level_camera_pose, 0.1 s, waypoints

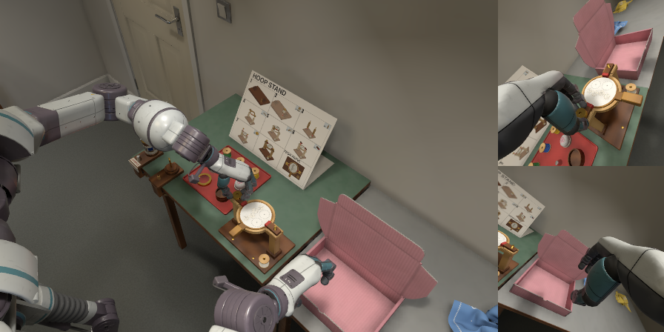R 111 840 369, 31 94 15, 70 -33 64, 56, tips 21 20 153, 30 96 155, 6 96 154. L -65 986 750, 0 100 0, -99 0 -11, 24, tips 21 -35 154, 33 -78 154, 9 -79 155. Base. Camera 1164, -2 75 66, 100 3 0
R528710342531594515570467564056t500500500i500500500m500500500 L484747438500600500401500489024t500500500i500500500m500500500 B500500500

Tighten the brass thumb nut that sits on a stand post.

R528710343531594515570467564055m500499500 L484747438500600500400500505006t502486497i499504498m500506497
